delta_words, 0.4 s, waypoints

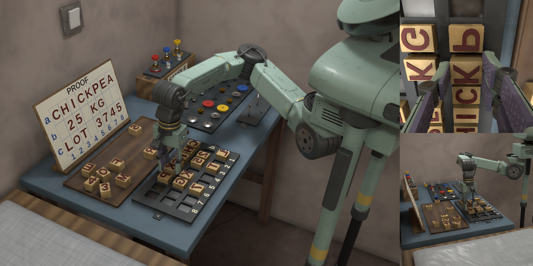R -72 808 966, 0 100 0, -89 0 46, 35. Base. Camera 852, 1 58 82, 100 -2 0

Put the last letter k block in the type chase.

R down 8 tipaway 0 open 10
